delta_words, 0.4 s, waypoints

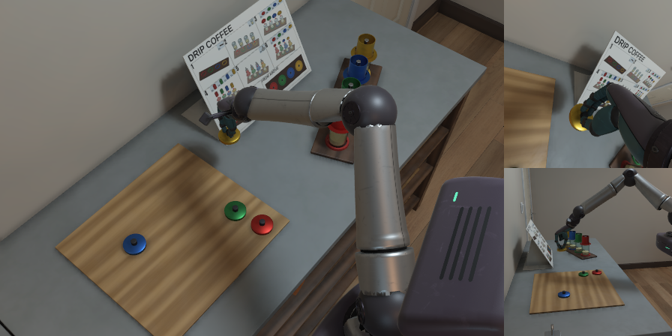R -57 1158 999, 0 100 0, -38 0 92, 7, tips 15 34 124, 24 56 126, 6 56 125, -10 43 56, -22 42 51. Base. Camera 2180, 0 80 60, 100 0 0

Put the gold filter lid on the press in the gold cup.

R right 142 up 29 away 98 cw 12 close 7t501510497i498493497m500496498r500499500l501499501 B500500500
